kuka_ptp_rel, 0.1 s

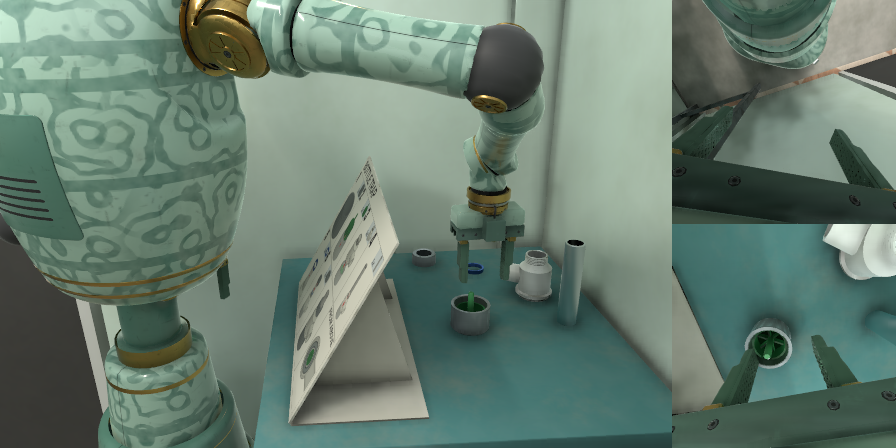R joints 36 82 -68 102 -124 68 -30, 315 -480 94, 0 0 -100, 57 -82 0, 61. L joints -18 -1 -31 111 28 -115 67, 202 77 -3, 0 -1 -100, 0 100 -1, 110. Torso joints 453. Base. Camera -561 -718 537, 80 48 -36, 50 -86 -4

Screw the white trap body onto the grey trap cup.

R: PTP_REL {A1 1.96, A2 -1.64, A3 1.05, A4 -3.48, A5 0.22, A6 2.92, A7 -1.27}
R: GRIP(69.7)
L: PTP_REL {A1 -0.05, A2 0.03, A3 -0.02, A4 0.05, A5 -0.02, A6 0.03, A7 0.00}
